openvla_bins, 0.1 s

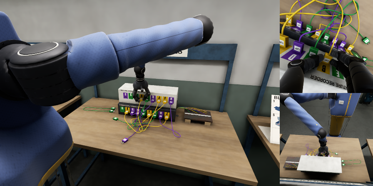R 12 45 1207, 5 78 62, -99 10 -4, 16, tips 0 -18 174, 15 20 177, -15 20 178. Base. Camera 667, -2 -92 -38

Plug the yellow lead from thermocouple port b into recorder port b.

128 126 126 128 128 128 48 128 126 128 128 130 128 128 130 128 128 128 128
